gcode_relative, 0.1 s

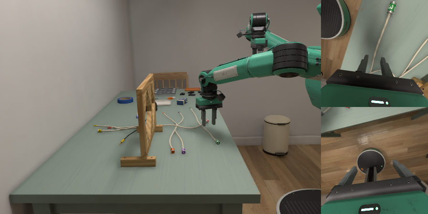R 399 -143 1090, 0 0 -100, 0 -100 0, 110. L 669 117 850, 1 -6 -100, 95 32 -1, 37. Base. Camera 756 1316 1243, 11 -96 -25, -99 -10 -5

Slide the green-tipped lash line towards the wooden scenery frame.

T2 G91 G1 X0.3 Y-1.9 Z-4.0 A0.1 B-0.2 C-1.0 S37.0
